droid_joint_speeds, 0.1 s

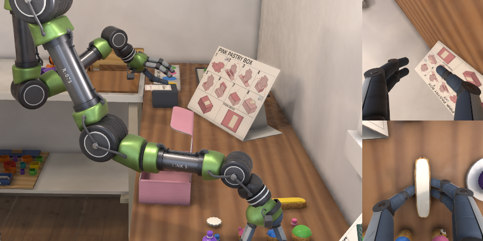R joints 34 18 72 -1 -47 157, 541 -579 880, -8 -27 -96, -96 28 0, 26, tips 0 -21 145, 12 23 146, -12 22 146. L joints 12 -7 129 0 -82 -65, 560 240 1110, 81 -42 -41, 1 71 -70, 53, tips 0 36 145, 12 -35 147, -12 -35 147. Torso joints 737. Base. Camera -76 -1609 1690, 33 87 -36, 94 -34 3

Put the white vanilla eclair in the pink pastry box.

[0.00, -0.02, 0.28, 0.00, -0.26, 0.00, 0.91, 0.000, 0.000, 0.000, 0.000, 0.000, 0.000, 0.000, 0.000, 0.000, 0.00, 0.00, 0.00, 0.00, 0.00, 0.00, 0.57, 0.000, 0.000, 0.000, 0.000, 0.000, 0.000, 0.000, 0.000, 0.000, 0.000, 0.000, 0.000, 0.00]
